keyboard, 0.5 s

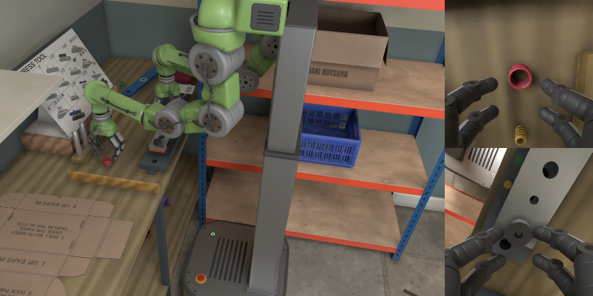R -189 898 1365, 0 100 0, -95 0 -31, 32, tips 19 -24 147, 18 24 146, -18 23 147, -18 -24 147. L -393 938 1163, 1 100 0, -96 1 28, 47, tips 18 32 147, 18 -32 147, -18 -32 147, -18 32 146. Base. Camera 985, 2 62 79, 100 -3 0

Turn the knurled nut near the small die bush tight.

R> a11 r1 s14 q58 x1
